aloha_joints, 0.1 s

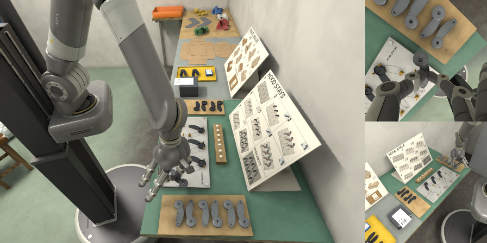R joints 21 27 -29 126 11 38 88, 347 -314 899, -2 -1 -100, -96 -28 2, 0, tips 0 -13 176, 30 114 166, 0 11 178, -30 111 168. Torso joints 771. Base. Camera 307 -674 1485, 16 71 -68, 96 -27 -6
[0.373, 0.467, -0.500, 2.192, 0.201, 0.662, 1.542, 0.00, 0.000, -0.013, 0.176, 0.030, 0.114, 0.166, 0.000, 0.011, 0.178, -0.030, 0.111, 0.168, 0.771, 0.000, 0.000, 0.000]

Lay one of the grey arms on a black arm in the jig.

[0.349, 0.439, -0.409, 2.196, 0.114, 0.656, 1.391, 0.00, 0.000, -0.010, 0.175, 0.030, 0.117, 0.163, 0.000, 0.006, 0.176, -0.030, 0.116, 0.163, 0.772, 0.000, 0.000, 0.000]
